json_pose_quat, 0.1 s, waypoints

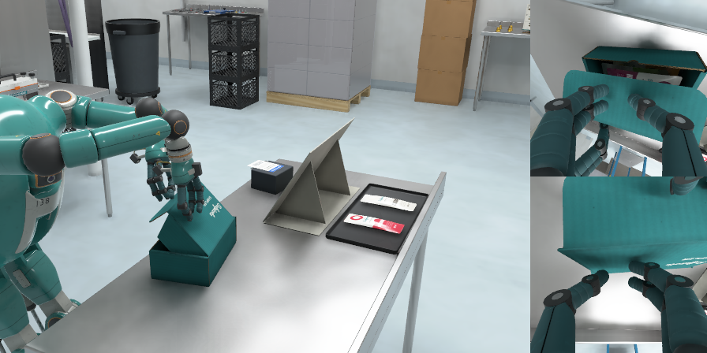R 627 -108 182, 14 5 -99, 1 100 5, 25, tips 0 -21 146, 12 21 147, -12 20 146. L 529 -36 189, 31 -35 -88, 13 94 -32, 24, tips 0 21 145, 12 -20 147, -12 -21 146. Base. Camera 1084 -1325 797, -20 91 -37, 98 22 1
{"right": {"position": [0.627, -0.108, 0.182], "rotation": [0.068, 0.007, 0.997, 0.027], "gripper": 0.025, "thumb": [0.000, -0.021, 0.146], "index": [0.012, 0.021, 0.147], "middle": [-0.012, 0.020, 0.146]}, "left": {"position": [0.529, -0.036, 0.189], "rotation": [0.169, 0.037, 0.970, -0.172], "gripper": 0.024, "thumb": [0.000, 0.021, 0.145], "index": [0.012, -0.020, 0.147], "middle": [-0.012, -0.021, 0.146]}, "base": [0.000, 0.000, 0.000]}

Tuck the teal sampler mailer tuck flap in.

{"right": {"position": [0.620, -0.108, 0.176], "rotation": [0.073, 0.001, 0.997, 0.026], "gripper": 0.024, "middle": [-0.012, 0.021, 0.146]}, "left": {"position": [0.527, -0.036, 0.166], "rotation": [0.214, 0.045, 0.961, -0.170], "gripper": 0.026, "thumb": [0.000, 0.022, 0.146]}}
